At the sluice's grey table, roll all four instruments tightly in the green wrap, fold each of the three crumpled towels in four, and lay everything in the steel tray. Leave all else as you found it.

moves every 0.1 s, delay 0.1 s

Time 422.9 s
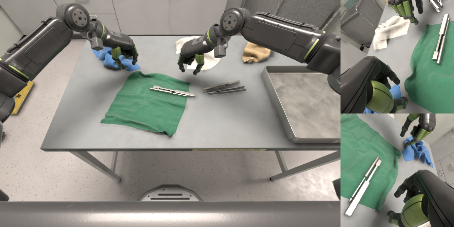C558 R520612366500600500405500530017t515524624i515570626m506544574r490540566l478539559e596556307 L462609373500600500415500447016t515475624i515431625m507457574r490460566l479461560e403572299 E500558

hold
hold
R500499498t500505500i499495500 L502499497500498500500t500503500i500497500
R500500497 L505500496500496500500
R500501497t500505500i500494500 L509501493500493500500i500498500
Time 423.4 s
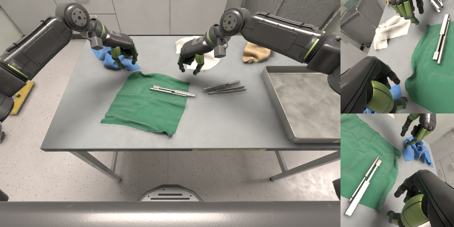C558 R520612366500600500405500530016t515525624i515569626m506544574r490540566l478539559e596556307 L462609373500600500416500446016t515475624i515431625m507457574r490460566l479461560e402571299 E500558

R500501496500499500500t500504500i501494500 L512501491500490500500
R500502495t500504500i501494500 L515501490500487500500
R500502495t500504500i500494500 L517502489500485500500
R500502494500499500500t500504500i500495500 L519502487500484500500
